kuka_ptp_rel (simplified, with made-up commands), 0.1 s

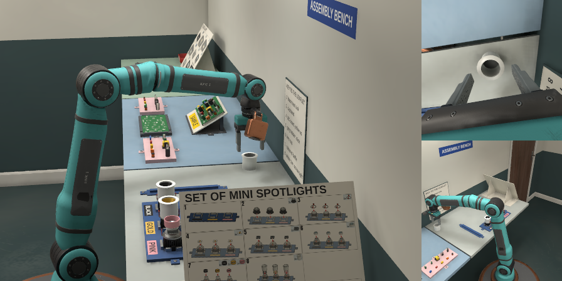R joints -12 7 94 0 78 102, 715 141 81, 0 0 -100, 100 0 0, 76. Base. Camera 118 -1952 858, 20 92 -33, 98 -21 -1

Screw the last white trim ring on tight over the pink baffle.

PTP_REL {A1 -0.01, A2 0.03, A3 0.61, A4 0.00, A5 -0.64, A6 0.01}
